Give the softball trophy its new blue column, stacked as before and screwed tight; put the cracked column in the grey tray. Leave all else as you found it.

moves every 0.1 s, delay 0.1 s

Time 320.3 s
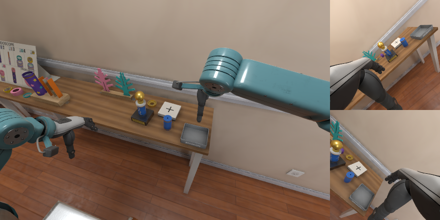C545 R532586340500600500531500595096t515488623i521606624m504606625e589545281 L429609320500600500469500405096t515512623i521394624m504394625e387589240

hold
B502503500
B509510500
B518519500
B526527500
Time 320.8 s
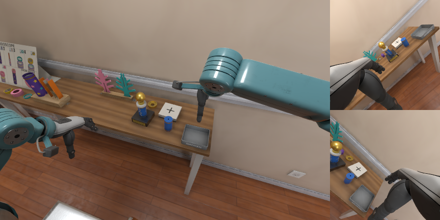C545 R532585340500600501531500595096t515488623i521606624m504606625e589545280 L428609321500600500470500405096t515512623i521394624m504394625e387589240

B532535500
B537541500
B540544500
B542545500
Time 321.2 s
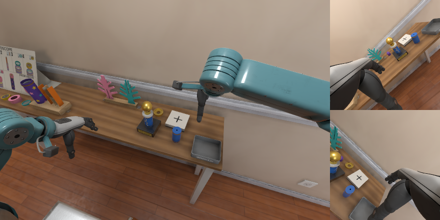C545 R532585340500600500531500595096t515488623i521606624m504606625e591545278 L429609320500600500470500405096t515512623i521394624m504394625e389589238

B541544500
B538541500
B534537500
B528531500
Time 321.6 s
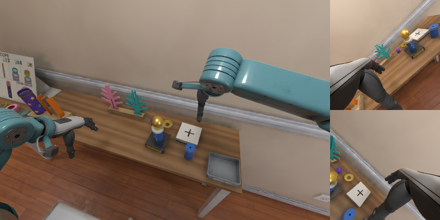C545 R532586340500600500531500595096t515488623i521606624m504606625e589545280 L429609320500600500469500405096t515512623i521394624m504394625e387589240

B521523500
B513513500
hold
hold
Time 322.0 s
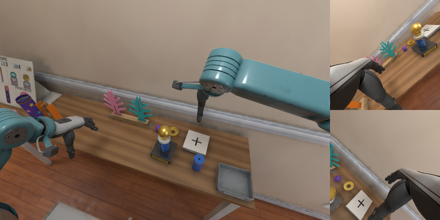C546 R532586340500600500531500595096t515488623i521606624m504606625e589545280 L429609320500600500469500405096t515512623i521394624m504394625e387589240

hold
hold
hold
hold
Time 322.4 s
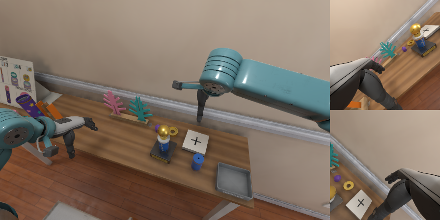C545 R532586340500600500531500595096t515488623i521606624m504606625e589545281 L429609320500600500469500405096t515512623i521394624m504394625e387589240

hold
R499507500505500504500 L505500500500508503500m500501500
R497516500510499509500t500507502i500496501m500498500 L512499501500517507500t500498501i500502501m500502500
R495527497517500515500t500502501i500498501 L521498501501528511500t500494502i500504501
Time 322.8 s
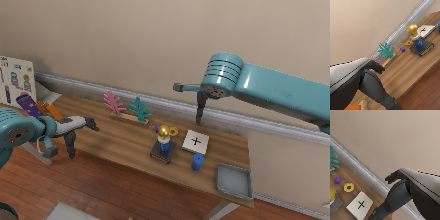C545 R532588340496600505530496595096t515488623i521605624m504606625e590546280 L430609320497600500462499407096t515512623i521394624m504394625e386589241

R493535493522502521500t500506501i500494501m500493500 L528497501502537514500t500498501i500502501m500502500
R489541487522504528500t500505500i500494500m500490500 L531496501502542515500t500495501i500504501m500502500
R486544482520505533500t500508500i500492500m500488500e518563457 L531496501503544514500t500499500i500502500m500503500
R487544479516507535500t500510500i500491500m500490500e509563453 L529496502504544513500t500497501i500503501m500501500
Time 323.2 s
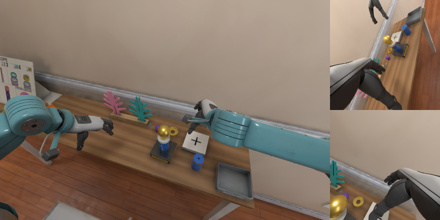C545 R527602337465587534538481590088t515494624i521597626m504597625e600565270 L441608321479597510421489440095t515508624i521399626m504397625e379578257

R488543478512509535500i500494500e500560449 L527496502504542512500t500501500i500500499m500501500e499469546
R489542479509508532500t500506499i500495500m500495500e492554450 L525497502504541512500t500498500i500502500m500501500e511492541
R490541480507507529500t500503500i500496500m500495500e487546452 L526497503505541512500t500485503i500510502m500506501e521512536
R492536483505506524500t500504500i500495500m500495500e484537457 L527497503505543512500t500497500i500502500m500505500e528520535
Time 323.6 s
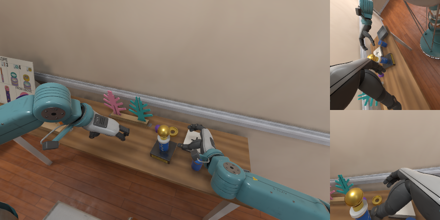C545 R520619329434555551556489582070t515505625i521589625m504589625e601589250 L452606323473591531404473495090t515505625i521402626m504398625e378567276

R493527487503504518500t500504500i500495500m500496500e482529463 L528496504505544512500t500497500i500503500m500502500e532519534
R496517492501502511500e486519475 L529497504505545512500t500490501i500507500m500503500e534517534
Rt500503500i500498500m500498500 L529497505506546512500t500503498i500500499m500503500e536513533
R500501500t501514499i500491499m500494499 L529497505506546512500t500505498i500500499m500505500
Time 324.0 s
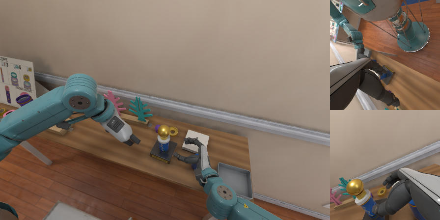C545 R518628324426538556561500579061t515509625i521584625m504584625e594602234 L464605325485584552426455550073t515495627i521409627m504404626e392575291

Rt500502500i500498500m500499500 L530497505505546511500t500507498i500499499m500504500e535499531
R500500500t500498500i500502500m500501500 L532498505505546511500t500500499i500502500m500504500e532487533
L533499505505546512500t500497500i500503500m500504500e530477534
Ri500502500 L533499505504545512500t500497500i500504500m500504500e532474532
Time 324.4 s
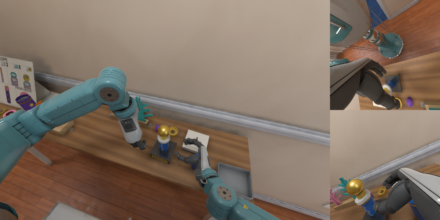C545 R518628324426538556561500579057t515511625i521583625m504583625e594602234 L480603328513579560489441580075t515500625i521409626m504409626e409572308

L534499505504543512500t500496500m500504500e535474528
L529500504503537510500i500503500e532478521
L521500503502528508500t500497500e523480515
L512500501501517504500t500497500e513485509
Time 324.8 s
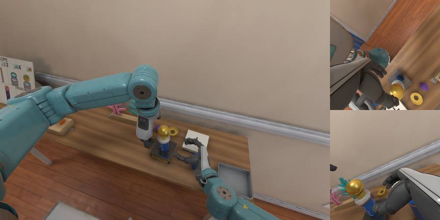C545 R518629324426538556561500579058t515510624i521583625m504583625e594602234 L492604330530579553536439571068t515496625i521413625m504413626e420564316

Lt500492500i500505500m500503499e504492504
L501500500500501500500t500483499i500512499m500507499
Lt500500499i500501500m500501500
Lt500505500i500495500m500497501
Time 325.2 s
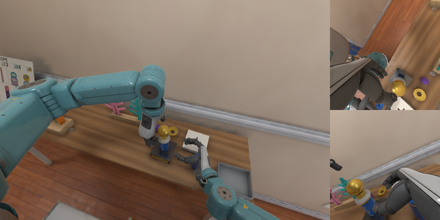C545 R518628324426538556561500579058t515510624i521583625m504583625e594602234 L494603330534580550545440566050t515485624i521421625m504417625e424560319

hold
Lm500498500
hold
hold
R491505507t500501500i500499500e485508499 L502507504t500499500i500501500
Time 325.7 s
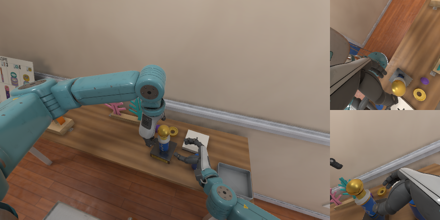C545 R518628324426538556561500579058t515510624i521583625m504583625e594602234 L494603330534580550545440566064t515493625i521414625m504414625e424560318

R481511514t500502500i500498500m500498500e471514501 L504514508t500498500i500502500m500502500
R470517520t500506500i500496500e458517505 L506521512t500496500i500503500
R466519524t500502500i500498500 L508524514t500487499i500508500m500505499
R469518522t500506500i500493500m500494500 L508522513t500497500i500504500m500504500
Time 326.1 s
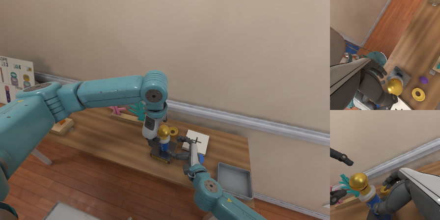C545 R508634331426538556561500579053t515514625i521581625m504581625e583607235 L496610333534580550545440566059t515490625i521416625m504415625e425562318

R476513517t500510500i500489500m500488500 L506517511t500496500i500505500m500509500
R487507509t500508499i500495500m500498500 L503509506t500497500i500505500m500505500
Rt501521495i500487497m500494498 Lt500497500i500501500m500505500
Rt503533489i499479494m500491497 Lt500496500m500504500
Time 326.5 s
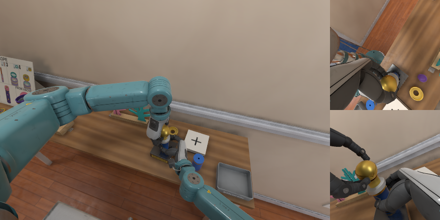C545 R500638337426538556561500579039t516520624i521574625m504575625e570609239 L498616337533580550545440567046t515483624i521421625m504423625e428565318

Rt503535487i499475492m500488496 Lt500496500m500505500
Rt503535487i499474492m500488497 Lt500496500m500499500
Lt500499500m500499500
Rt504535487 Lt501487498i500510499m500506499
R500501500i500474492 Lt502473492i499519496m500512497
Lt503463486i499526493m500515495
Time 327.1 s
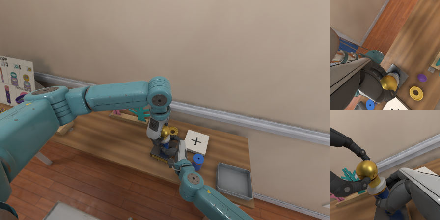C545 R500638337426538556561500579035t515523624i521573625m504573625e570609240 L498616337534580550545440566041t515479624i521422625m504425625e427565318

Li499525494
Lt503464486i500526493m500516495
hold
Lt503464487i500526494m501515496
Lt503466488i500524494m501514496
Lt502468489i500523495m501513496
R500501500 L501501500500494500500t502472491i500520496m500512497
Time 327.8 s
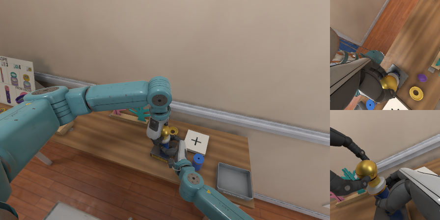C545 R500638337427538556561500579035t516523624i522573625m504573625e570609239 L498616337534580550544440566038t516478624i521423625m504426625e427565318

R500503500 L502501499500483500500t502474492i499518496m500511497
R500504500 L504500499500468500500t502475493i499517497
R500504500 L506500499500454500500t502476493i499516497
L507500500500446500500m500510497
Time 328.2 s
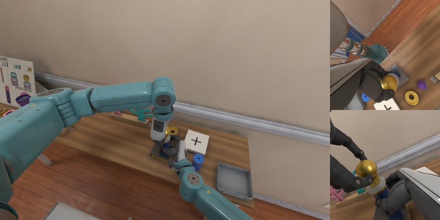C545 R500639337426537557561500579035t516523624i522573625m504573625e569609240 L498616337515580558520440577039t515478624i521423625m504426625e430566318

L507500502500443500500
L506500503500443500500t503472491i500520496m500512496
L506501504501443500500t503470490i500521495m500513496
L505501506501442500500
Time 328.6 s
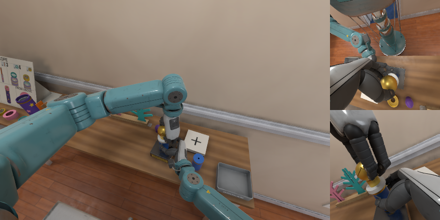C545 R500639337426537557561500579035t517523624i522573625m504573625e569609240 L499616337468580550457440568039t515478624i521423625m504426625e438570318

L503500507500442500500t503469490
L502500508500443500500
L500500508500443500500
L499500508500442500500
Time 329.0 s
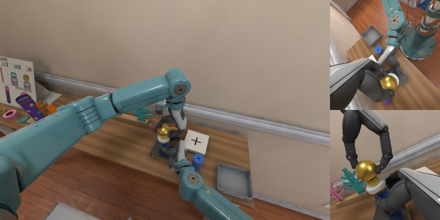C545 R500639337426537557561500579035t517523624i522573625m504573625e569609240 L500616338440580503420440505039t515478624i521423625m504426625e444573316

L497500508500442501500
L496500507500443501500e493501499
L494500506501443501500e486498501
L493500505501443500500e483498500
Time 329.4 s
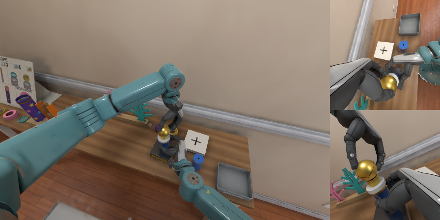C545 R500639337426537556561500579035t517523624i522573625m504573625e569609239 L500616339458580457444440443039t515478624i521423625m504426625e442574316

L492500504500443500500e481500499
L492500502500443500500t503470490e479498499
L492500500500443500500e478500498
L492500499499443500500e478500497
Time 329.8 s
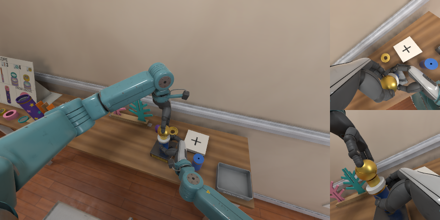C545 R500639337426537556561500579035t517523624i522573625m504573625e569609239 L499616339497580440496440420039t515478624i521423625m504426625e436574315

L493500498499442500500e479497498
L493500496499442501500e481499497
Rt501535487m501488496 L494500495500443500500e484499497
L496500495500449500500t502484497i499511499m500507499e489502496
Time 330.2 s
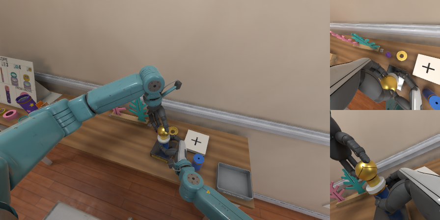C545 R500639337426537556561500579035t517523624i522573625m504573625e569609239 L498615339543580458557440444039t515478624i521423625m504426625e428573314

L498500495499460500500t499500500i500501500m500501500e496505496
L499500497499474500500t500501500i500499500m500499500
Lt500501500i500499500m500498500
L501501500500497500500t500501500i500498500m500498500
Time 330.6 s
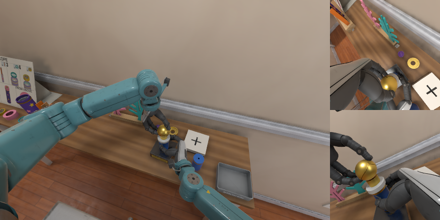C545 R500639337426537556561500579035t517523624i522573625m505573625e569609239 L498615339558580484577440478043t515480624i521421625m504424626e425575313

Lt500502500i500498500m500498500
Lt500510500i500492500m500492500
Li500494500m500494500
Lt500506500i500497500m500497500
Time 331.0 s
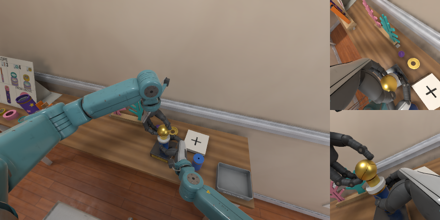C545 R500639337426537556561500579035t517523624i522573625m505573625e569609239 L498616339558580484577440479053t515486625i521416625m504419626e425575313

Li500502500
Li500503500
L500500500500502500500
L501500501500512500500
L502501503500524500500i500501500
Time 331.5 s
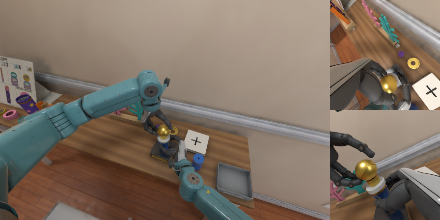C545 R500639337426537556561500579035t517523624i522573625m505573625e569609239 L498616338558580483576440476057t515489624i521417625m504417626e425575313

L503501505500539500500
L504500505500551500500
L505500504500557500500
L506500503500558500500
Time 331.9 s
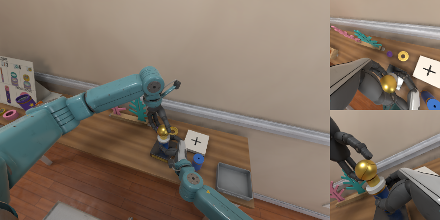C545 R500639337426537556561500579035t517523624i522573625m505573625e569609239 L499616339537580453549440437057t515489624i521418625m504417626e427572315

L507500502500558500500e516486509
L507500501500558500500
L506500499500558500500
L506500497500557500500
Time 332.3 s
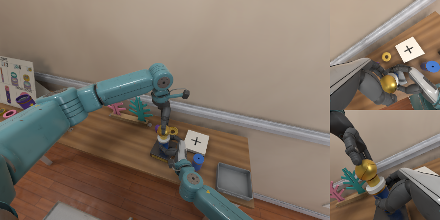C545 R500639337426537556561500579035t517523624i522573625m505573625e569609239 L500616339482580442477440424057t515489624i521418625m504417626e435566319

L505500496500557500500
L505500495500558499500
L503500495500558499500
L502500494500558500500e507492503
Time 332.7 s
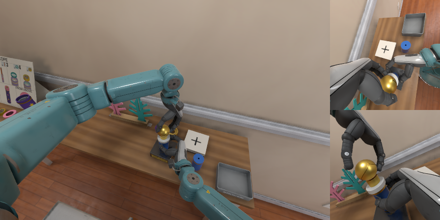C545 R500639337426537556561500579035t517523624i522573625m505573625e569609239 L500616338446580475427440466057t515489624i521418625m504417626e441564320

L501500494500557500500
L499500494500557500500
L497501494500557500500
L496500494500558500500
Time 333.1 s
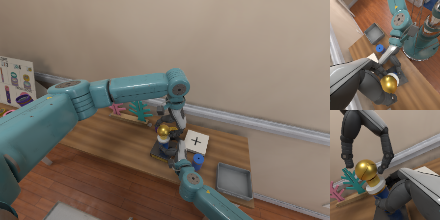C545 R500639337426537556561500579035t517523624i522573625m505573625e569609239 L500616338445580524426440531057t515489624i521418625m504417626e441562321

L496500495500558500500
L495500497500557501500
L494501498500557501500e486492501
L493500500499557500500e483490501
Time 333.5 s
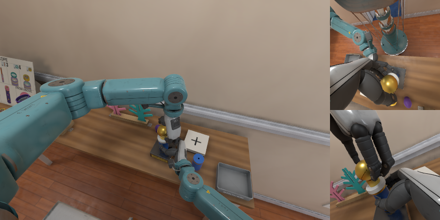C545 R500639337426537556561500579035t517523624i522573625m505573625e569609239 L499616337481579558475439575057t515489624i521418625m504417626e436560321

L493500501499557500500
L493500502500558500500
L494500503500558500500
L495500504500556500500t500497500i500503500m500503500
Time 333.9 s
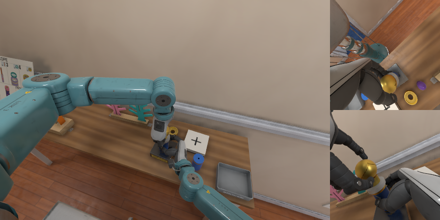C545 R500639337426537556561500579035t517523624i522573625m505573625e569609239 L498616337525580555532440573057t515489624i521418625m504417626e430557321

L497501504500546500500t500492500i500505500m500505500
L498501503500531500500t500495500i500505500m500506500
L500500501500506500500t500496500i500505500m500506500
L502499499500481500500t500496500i500500499m500505500
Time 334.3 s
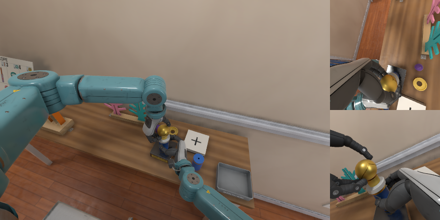C545 R500639337426537556561500579035t517523624i522573625m505573625e569609239 L498616338550580533566440545047t515484625i521422625m504423626e424555320

L504500497500459500500i500499500m500501500e513504502
L506500497500446500500i500503500m500502499e518504503
L507500497500441501500t501486497i499512499m500507498
L507500498500439501500t503473492i499521496m500512496
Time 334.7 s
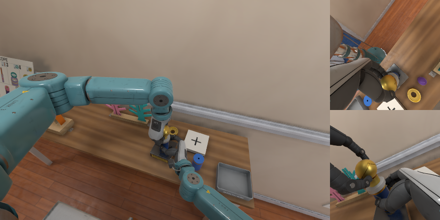C545 R500639337426537557561500579035t517523624i522573625m505573625e569609240 L499616337522580556528440575043t515481625i521423625m504423626e428556321

L508500500500439500500t503467489i499523494m500514496
L507500502500439500500t503473491i500520495m501512496
L507500503500439500500t502475493m501513497
L506500504501440500500t502482496i500515497m501510498
